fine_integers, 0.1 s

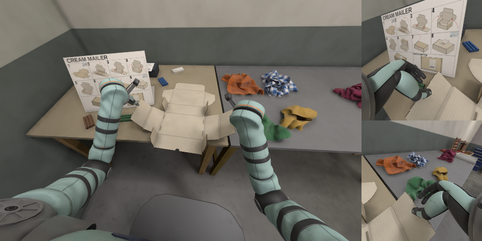R 527 -154 133, 43 29 -86, 47 -88 -6, 23, tips 13 22 104, 17 60 105, 1 55 104. L 540 326 132, 35 -29 -89, -43 -89 12, 24, tips 11 -19 103, 18 -57 104, 3 -54 104. Base. Head 10 44. Camera 154 15 552, 59 12 -80, 17 -98 -3
52705,-15363,13283,-27808,-6707,-7435,2331,1278,2173,10400,1679,6036,10460,83,5491,10423,53968,32636,13227,28019,-6008,6121,2425,1085,-1868,10345,1768,-5714,10427,290,-5394,10362,0,0,0,1744,7667

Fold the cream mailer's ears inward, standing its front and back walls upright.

52310,-13949,14246,-28088,-11265,-5890,2887,1246,1918,10396,1779,6236,10560,240,5896,10502,55689,30248,14147,28597,-9817,4329,2609,1285,-1969,10445,1767,-5872,10474,288,-5794,10472,-5,-1,-1,1738,7668
